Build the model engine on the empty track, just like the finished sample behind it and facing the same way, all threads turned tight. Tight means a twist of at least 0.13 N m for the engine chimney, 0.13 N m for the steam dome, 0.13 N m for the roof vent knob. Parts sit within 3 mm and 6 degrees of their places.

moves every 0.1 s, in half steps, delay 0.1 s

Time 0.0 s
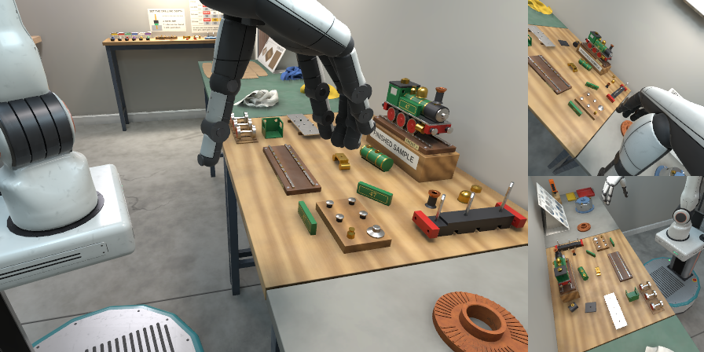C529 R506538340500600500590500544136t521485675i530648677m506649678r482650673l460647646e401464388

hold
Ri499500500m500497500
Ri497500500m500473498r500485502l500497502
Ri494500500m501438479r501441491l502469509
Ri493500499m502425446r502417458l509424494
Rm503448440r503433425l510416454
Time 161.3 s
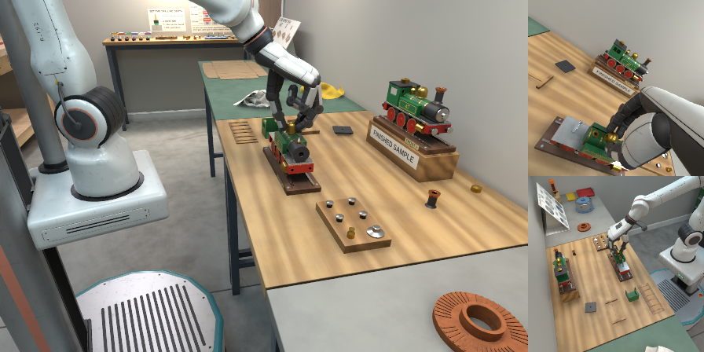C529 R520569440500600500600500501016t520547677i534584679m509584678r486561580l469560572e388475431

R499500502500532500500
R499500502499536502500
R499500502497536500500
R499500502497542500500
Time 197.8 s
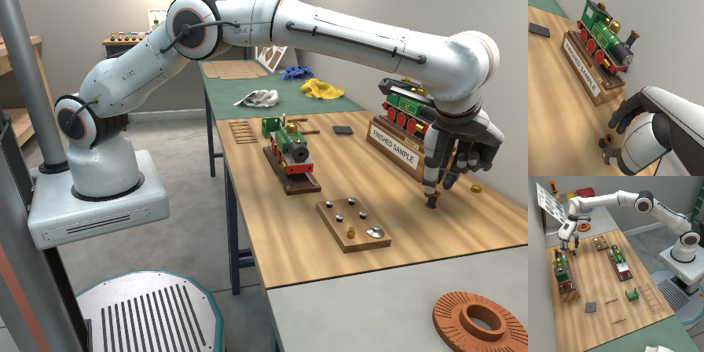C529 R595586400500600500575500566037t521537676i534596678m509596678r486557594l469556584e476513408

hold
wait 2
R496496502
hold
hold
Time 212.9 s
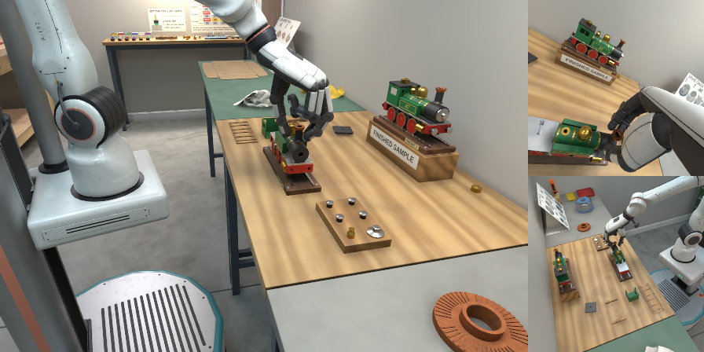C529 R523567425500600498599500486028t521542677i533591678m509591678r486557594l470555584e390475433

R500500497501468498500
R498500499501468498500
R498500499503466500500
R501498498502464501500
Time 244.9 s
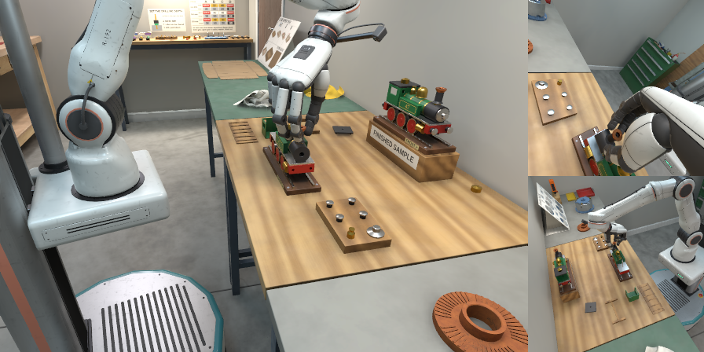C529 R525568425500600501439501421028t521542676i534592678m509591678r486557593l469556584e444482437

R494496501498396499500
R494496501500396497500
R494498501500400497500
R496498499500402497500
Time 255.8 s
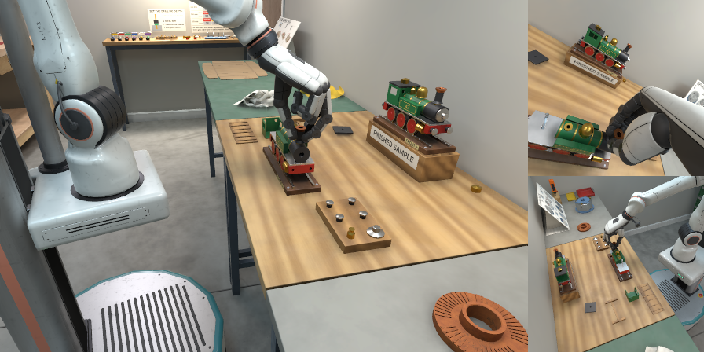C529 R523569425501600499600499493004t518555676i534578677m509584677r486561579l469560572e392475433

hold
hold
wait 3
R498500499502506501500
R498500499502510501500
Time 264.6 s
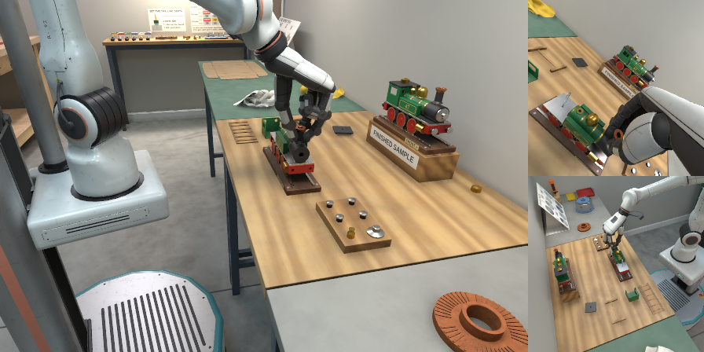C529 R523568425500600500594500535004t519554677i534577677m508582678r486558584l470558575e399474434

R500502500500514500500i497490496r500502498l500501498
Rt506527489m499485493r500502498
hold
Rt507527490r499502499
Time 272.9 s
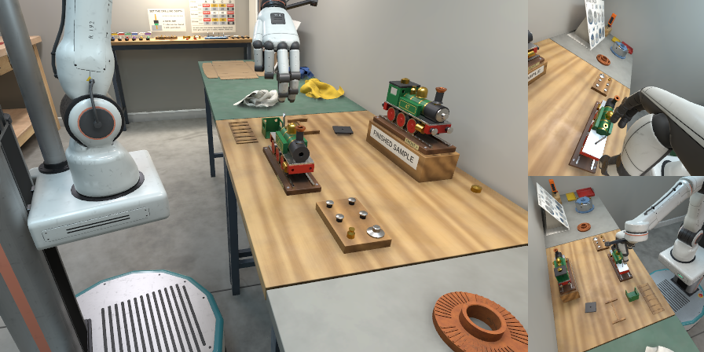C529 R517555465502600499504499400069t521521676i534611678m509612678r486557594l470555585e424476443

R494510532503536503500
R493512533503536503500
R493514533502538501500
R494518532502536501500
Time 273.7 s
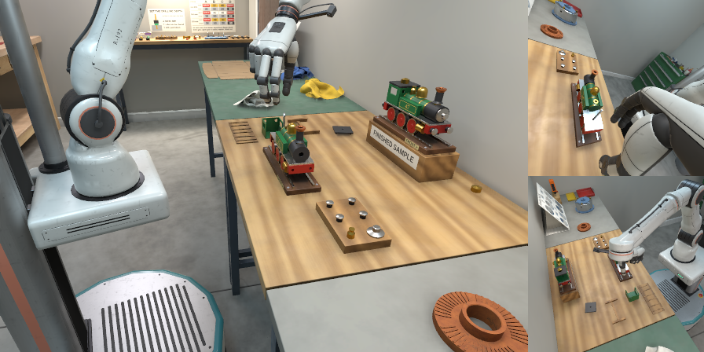C529 R515562480501600499449500414069t521521676i534611678m509612678r486557594l470555585e441484455

R494526532502536501500
R494526532503538500500
R492526532503538500500
R493524530503536500500
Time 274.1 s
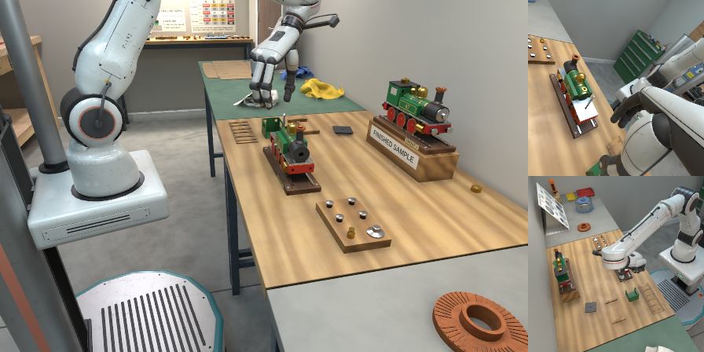C529 R513568488501600499427500432069t521521676i534611678m509612678r486557594l470555585e448489459

R494524532503536500500
R494526532503536500500
R494526532503536500500
R493524530503534500500
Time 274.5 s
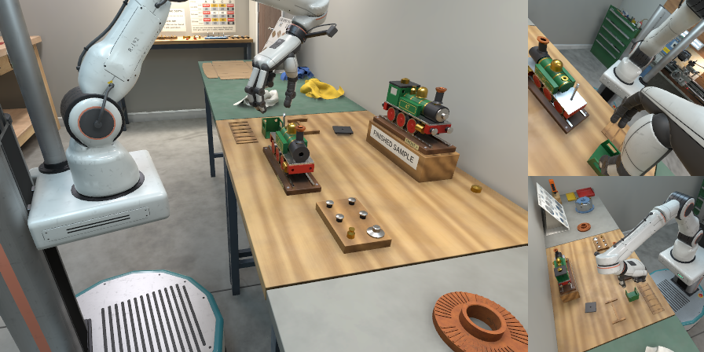C529 R512574495501600498411500455069t521521676i534611678m509612678r486557594l470555585e453493461

R494522526504532498500
R496526520504524498500
R497528510504514498500
R497520503
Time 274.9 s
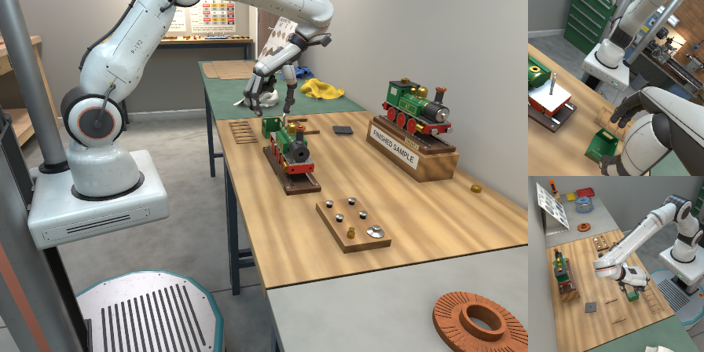C529 R511580501501600498403500477069t521521676i534611678m509612678r486557594l470555585e456495462

hold
R500498497503500500500
hold
hold
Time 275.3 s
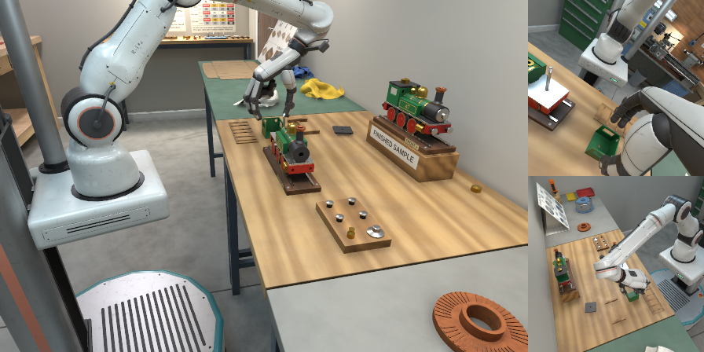C529 R511582502501600500402501480069t521521676i534611678m509612678r486557594l470555585e456495462

hold
R498514499
R500530497502498501500
R501534498
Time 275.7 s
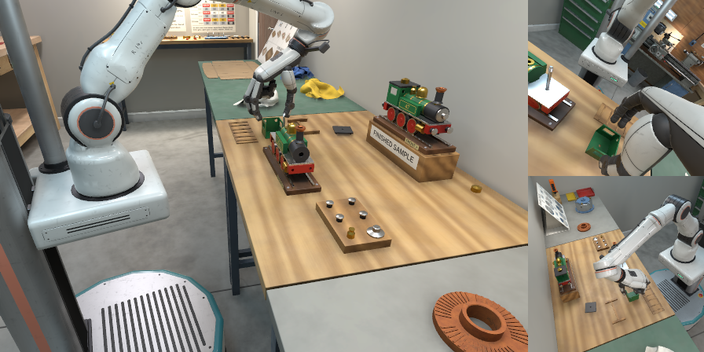C529 R511585502501600500402501480069t521521676i534611678m509612678r486557594l470555585e457496462

R501528498
R498524499
R497522497
R498522499
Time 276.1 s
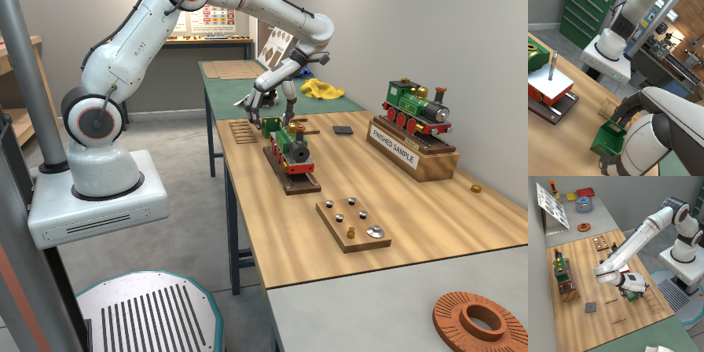C529 R511591502500600500402500479069t521521676i534611678m509612678r486557594l470555585e458498463

R498520499
R498512499
hold
hold
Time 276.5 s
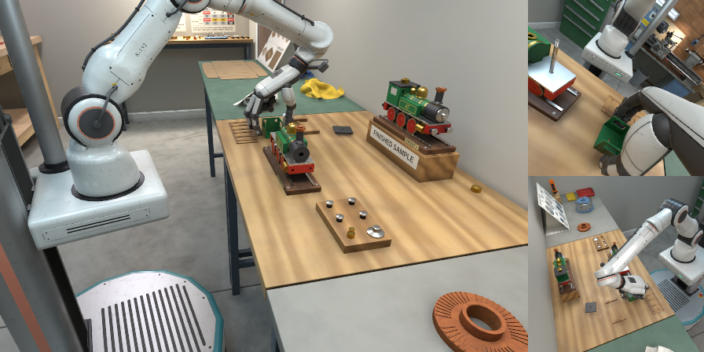C529 R511595502500600500402500479069t521521676i534611678m509612678r486557594l470555585e459498464

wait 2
Rt500503500i500497500m500497500
Rt500505500i500495500m500495500
Rt500505500m500495500
Rt500504500i500495500m500495500
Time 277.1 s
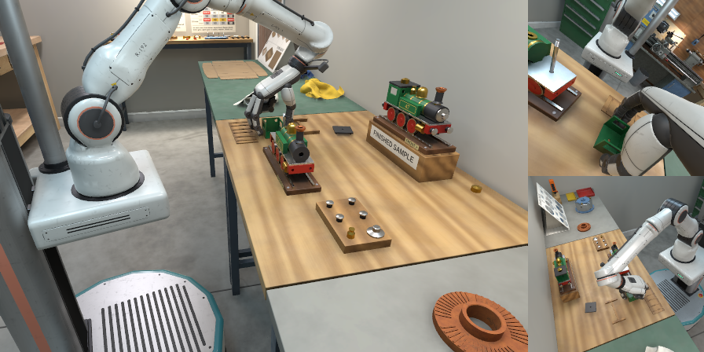C529 R511595502500600500402500479062t521525676i534608678m509608678r486557594l470555585e459498463

Rt500504500i500495500m500495500
Ri500495500m500495500
Rt500499500i499500500m499500500
Rt501510498i499496499m499496498r500501498l500500498
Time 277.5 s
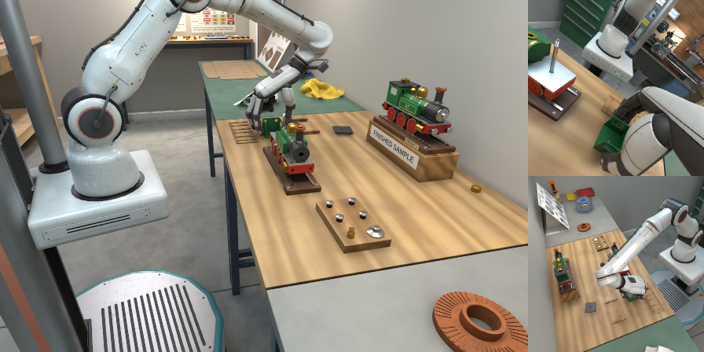C529 R511595502500600501402500479056t521526677i534603678m509604678r486557594l470555585e459498463

Rt501521496i499491498m500492497r500500496l501500496
Rt502528494i499487497m500488496r500500496
R498494499500498500500r500500496l501501496
R498482496500496500500t502527494i499486497m499487496r500500496l501501496
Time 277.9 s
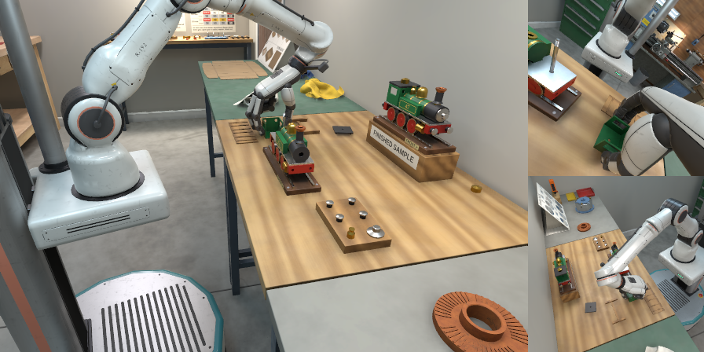C529 R511595502500600500402500479052t521529676i534603678m509603677r486557590l470555581e459498463

R501470493500490500500m499487497r500501496
R502468488500480500500r500501496l500501497
R500474484500470500500r500501496l500501497
R500478482500466500500
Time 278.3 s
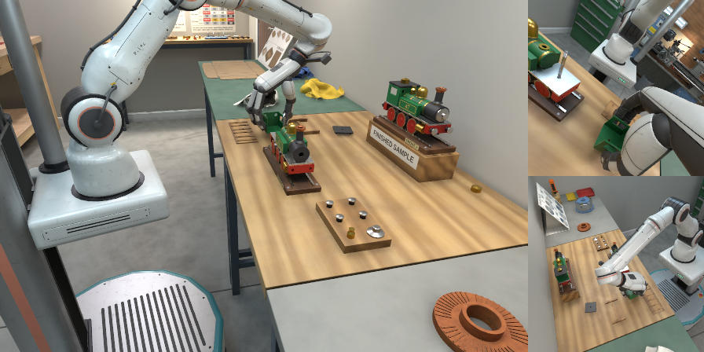C529 R512589500500600501406501465052t521529676i534603678m509603678r486558584l470557576e457497463

R501476480500464500500r499501496l500501497
R503476481497464500500
R501476483497464500500
R500476482497464500500r500502499l500501499
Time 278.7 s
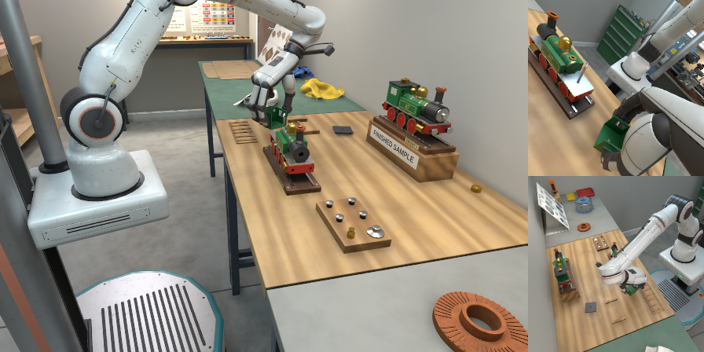C529 R512585497500600501418501443052t521529676i534603678m509603678r486558581l469558573e454495464

R501478480498464499500
R501478480498462499500
R501476480499464502500m500487496r500502499
R501476483499464502500
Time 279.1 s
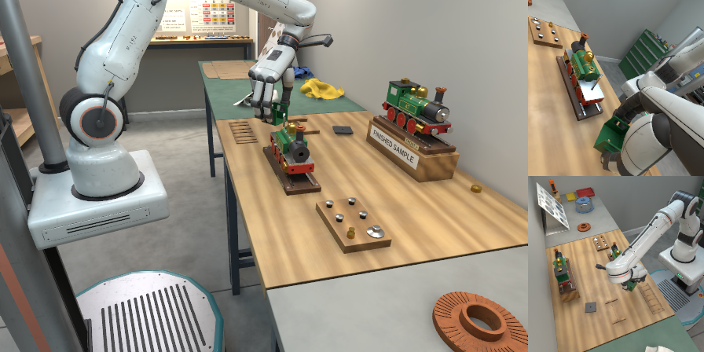C529 R513580493500600501437501423052t521529676i534603678m509603678r486560580l469559572e449491463

R501476483498464499500
R500476482498464499500
R501476480498464499500
R501476480498464499500
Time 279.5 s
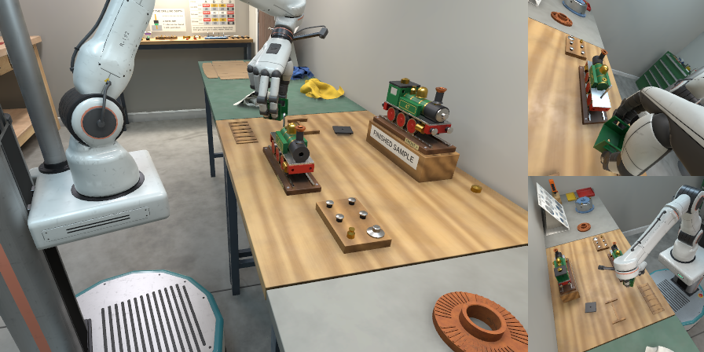C529 R513574489500600501464501407052t521529676i534602678m509603678r486561579l469559572e442486459

R501476480500464500500
R501476480500464500500
R501476480498464499500
R501476483498466499500
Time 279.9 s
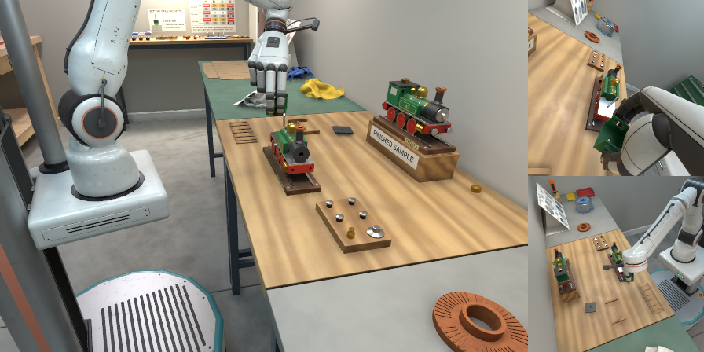C529 R514570485500600501488501401052t521529676i534602678m509603678r486561579l469559572e436482456

R503474481500464500500
R501474480500464500500
R501476480498464499500
R500476482498464499500
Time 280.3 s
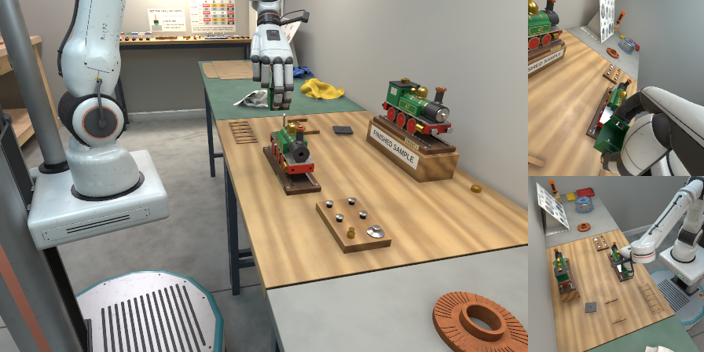C529 R514565481499600500515501401052t521529676i534602678m509603678r486561579l469559572e428478450

R500476482500466500500
R501474480501466498500
R501476480500464497500
R501476480498464499500
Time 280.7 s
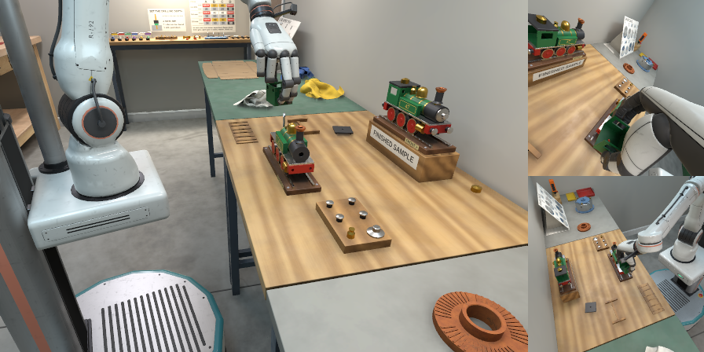C529 R515560478500600500542500409052t521529676i534602678m509603678r486561579l469559572e420475443

R503480481500464500500
R503484481501464498500
R501488480501464498500
R501490480501466498500
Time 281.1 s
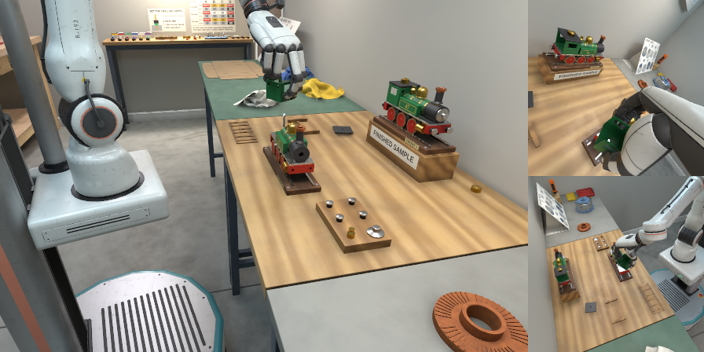C529 R516557473500600500568500427052t521529676i534602678m509603678r486561579l469559572e408474433

R501492480500466500500
R500494482498464499500
R503496481500464497500
R503496481501466498500
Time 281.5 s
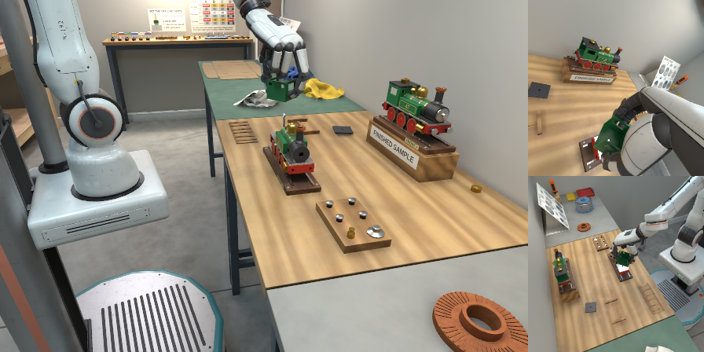C529 R516556469500600499586500448052t521529676i534602678m509603678r486561579l469559572e400474428

R503494481501464498500
R501496480501464498500
R501496480501466498500
R503496481500466500500
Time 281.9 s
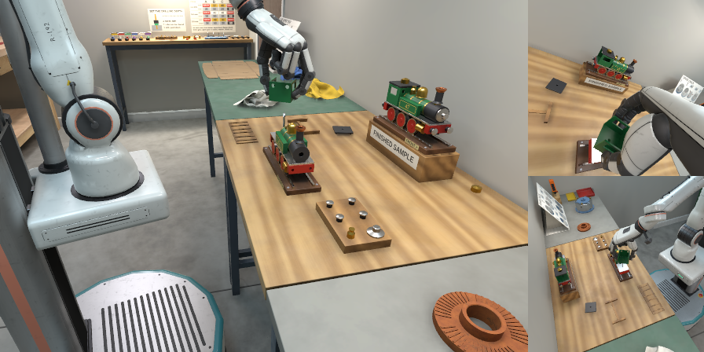C529 R516555466500600499596500470052t521529676i534602678m509603678r486561579l469559572e394475425

R501496483500464500500
R503496481501464498500
R501498480501466498500
R501510480501466498500
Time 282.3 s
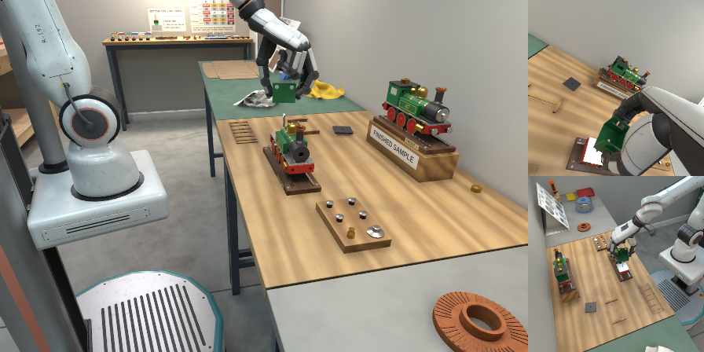C529 R517555462500600499600500498052t521529676i534602678m509603678r486561579l469559572e388476425

R503520484501470498500
R502526488501478498500
R501528493502486501500
R499518494
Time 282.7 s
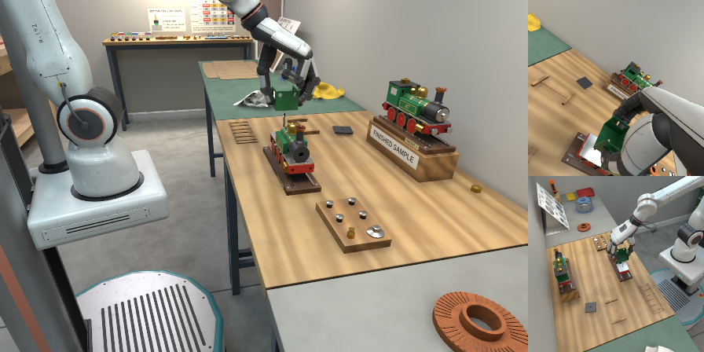C529 R517560459501600499598500518052t521529676i534602678m509603678r486561579l469559572e386476427

hold
hold
hold
R499502502498500499500
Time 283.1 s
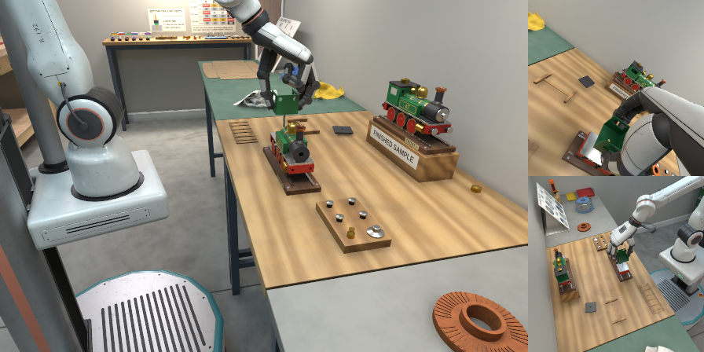C529 R517561459500600500598500520052t521529676i534602678m509603678r486561579l469559572e387476428

R500506503
R500512500
R500516500
R500526500
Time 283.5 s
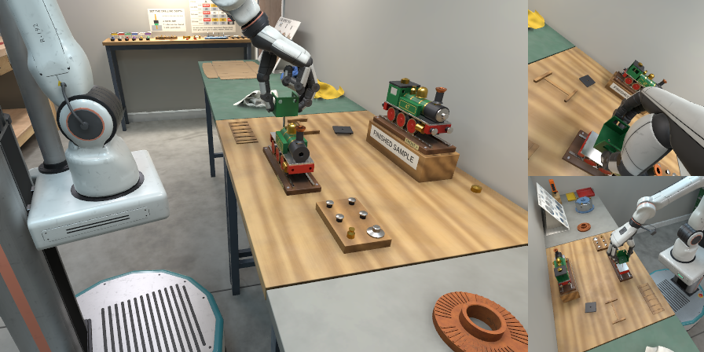C529 R518563459501600499598500520052t521529676i534602678m509603678r486561579l469559572e387476428

R500534500
R498540499
R498540499
R498540499
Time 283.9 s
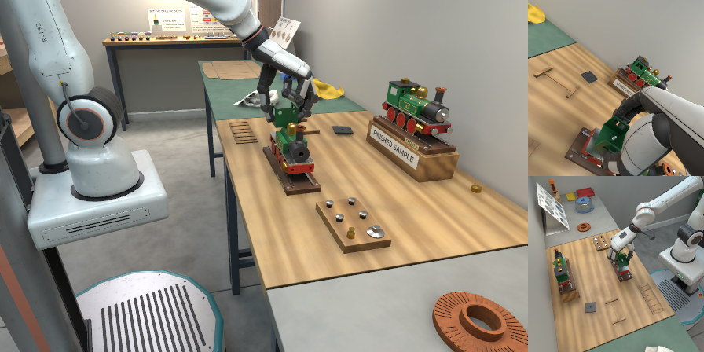C529 R518571459500600499598500520052t521529676i534602678m509603678r486561579l469559572e389475428

R498538499
R497528497
R496512499
R496504499
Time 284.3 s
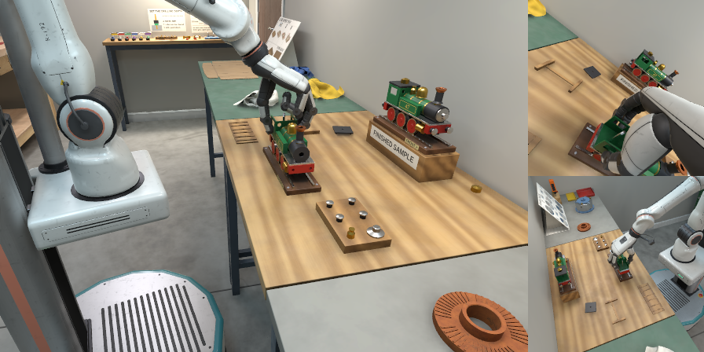C529 R517578459501600499598500520052t521529676i534602678m509603678r486561579l469559572e392475429

hold
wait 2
Rt501514498i499493499m500493498
Rt500501500i500500501m500499500
Rt500499500i500501500m500501500
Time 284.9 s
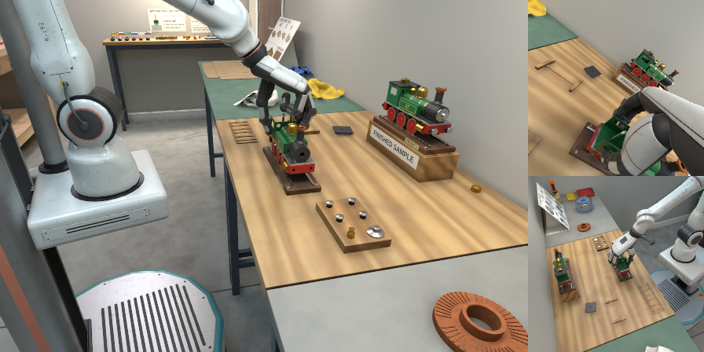C529 R517578459501600499598499520054t521528676i534604678m509604678r486561579l469559572e392475429

Rt500499500i500501500m500502500
Rt500499500i500502500m500502500
Rt500498500i500503500m500502500
Rt500492500i500508500m500508500r500498505l501498504
Rt500493500l500498504
Rt500496500r500497509l501497508
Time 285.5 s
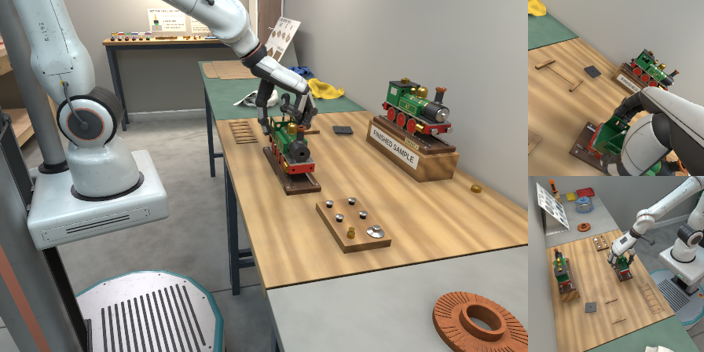C529 R517579459501600499598500520067t521522676i534610678m509610678r486560582l469558574e392475429

Rr500499506l500499505
Ri499501500r499500505l501500504
Rr500500503l501500502
R500490500r500500503l501500502
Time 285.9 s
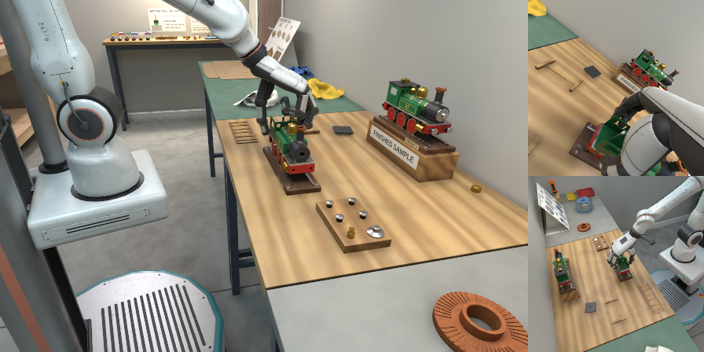C529 R517579459501600499598500520072t521520676i533613678m509613678r486558590l469556581e392475429

R500472500l500500502
R500458500r500499502l500500502
R498452499
R503450503497500500500r500499501l501499501
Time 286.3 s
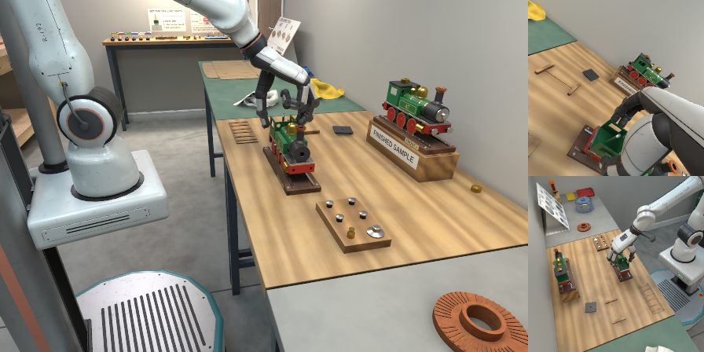C529 R517571459501600499598499520072t521520676i533613678m509613678r486557593l469556584e389475428

R512446510494500501500
R525454526490502499500
R541474545483504499500
R546498548480506499500
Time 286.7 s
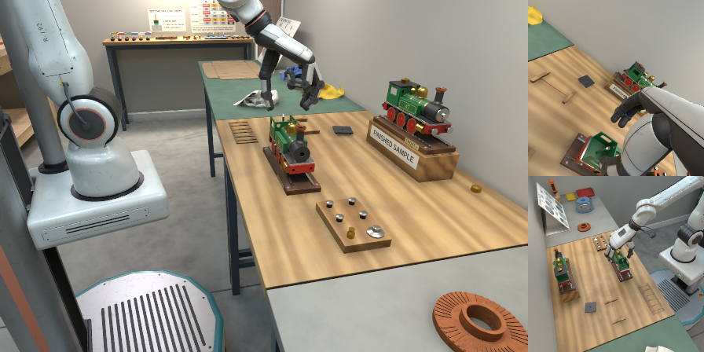C529 R521562463501600493598500518072t521520676i533613678m509613678r486557594l470555584e390475428

R538518539486504498500
R522520524491502498500
R506510508
hold
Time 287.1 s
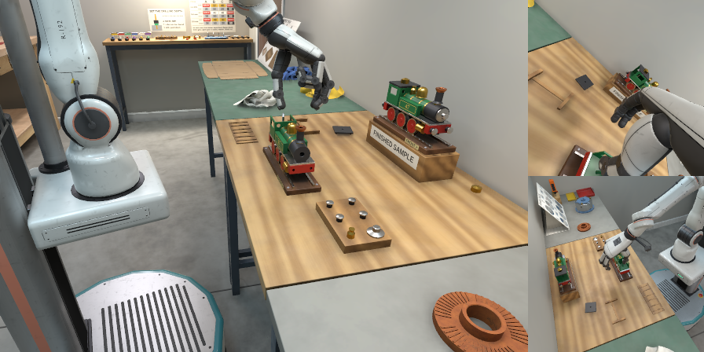C529 R528565470501599483599501515072t521520676i533613678m509613678r486557594l470555584e403474430

hold
hold
hold
R500502497
hold
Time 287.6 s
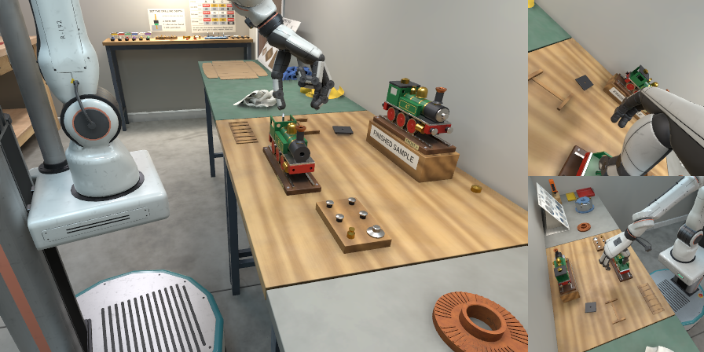C529 R528565469502599483599501515072t521520676i533613678m509613678r486557594l470555584e403474430

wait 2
Rt500499500i500502500m499499500
Rt500492502i498511502m498486496
Rt500480502i493520502m498459470
Rt501474500i490528499m500453443
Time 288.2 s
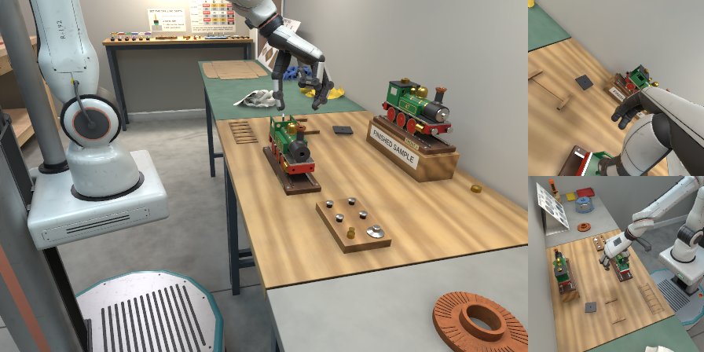C529 R528565469502599483599501515077t521514678i532622680m508602674r486557594l470555584e403474430

Rt501478498i492518498m501472446
Rt500485497i495512497m502490467
Ri498505498m501499485
Ri499503499m500499492
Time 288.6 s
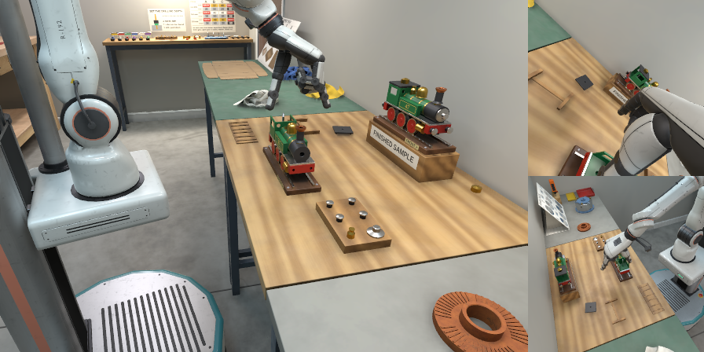C529 R528565469502599483599501515096t521487676i522646677m509562612r486557594l470555584e403474430

Rm500500495
R508500509496500499500t500505501i500494501
R524500525490502499500t500511501i500488501
R538508542484506500500t500513501i500490501
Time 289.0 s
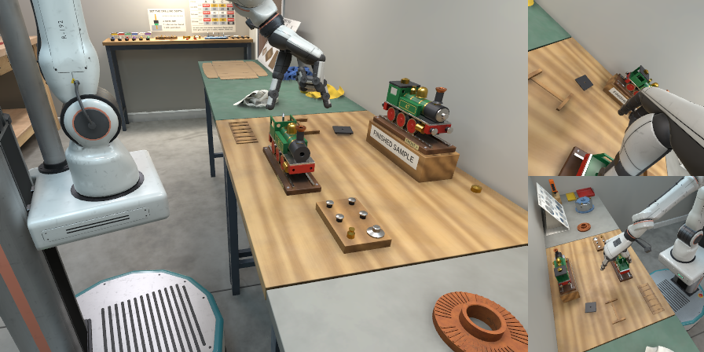C529 R529565471502598481599501515092t521488676i522642678m509562606r486557594l470555584e404474431

R549520554478506498500t500512500i500491500
R555530559476506498500t500511500i500488500
R558536562476506498500t500512500i500488500
R555538559477506496500t500512500i500489500
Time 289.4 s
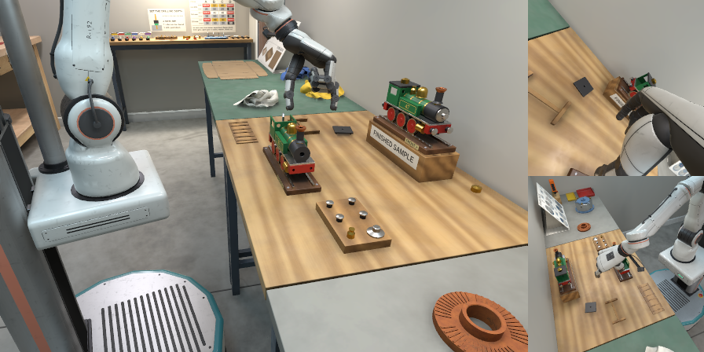C529 R540569482501594466600503509068t521505677i522626678m509562605r486557594l470555584e421475441

R555538559475506495500t500511500i500488500
R556538557477506496500t500510500i500490500
R556540557477506496500t500503500i500495500
R553538555477504496500t500502500i500498500
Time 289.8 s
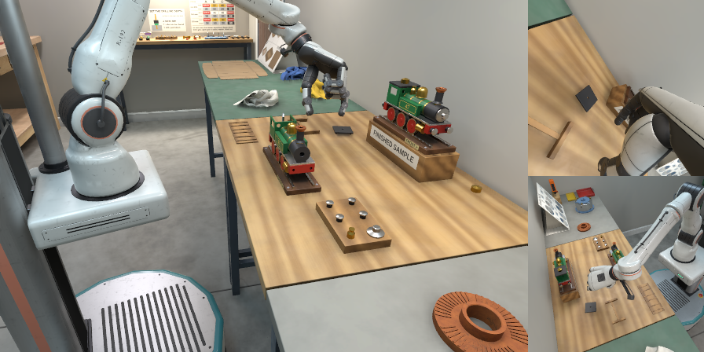C529 R553578494499586449600503503047t521519677i522613678m509562605r486557594l470555584e441485458

R552538556477504496500t500499500i500498500
R550534549480504496500i500499500
R547534547480504496500t500502500i500497500
R543532542481504497500t500503500i500501500
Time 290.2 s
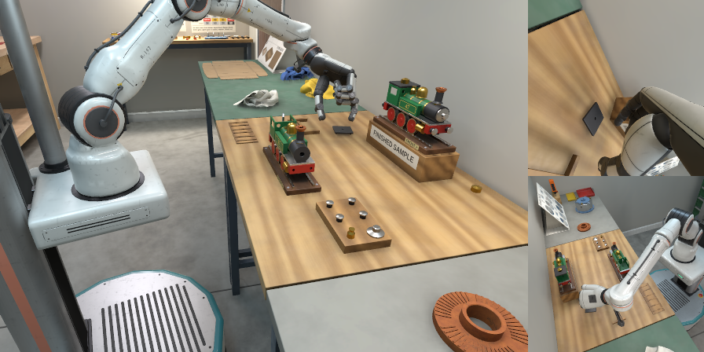C529 R565585505498576436600501499046t521518677i522611678m509562605r486557594l470555584e456503475

R530534530487502497500
R517532514493500499500
R506518505
hold
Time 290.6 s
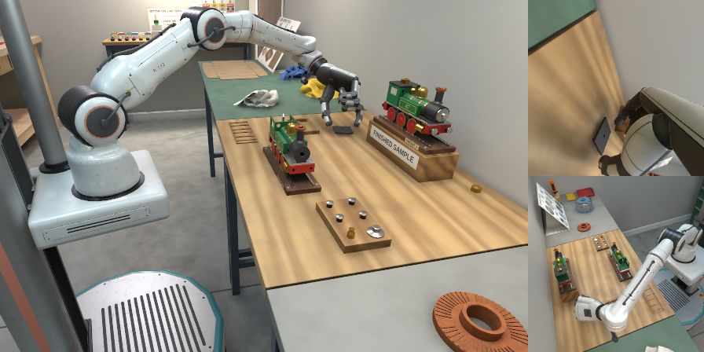C529 R570592511497570429600501496044t522521677i522612678m509562605r486557594l470555584e464521485

hold
R500498497501500498500
hold
R500500497
R498510496
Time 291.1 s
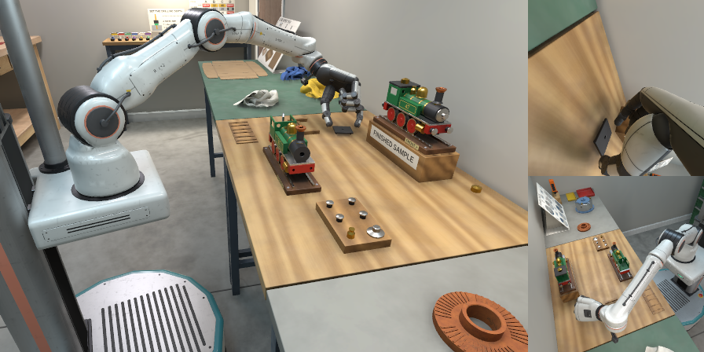C529 R570593511497571429600500496044t522521677i522612678m509562605r486557594l470555584e464522486

R497518497
R498520499
R498514499501500498500
R500506497
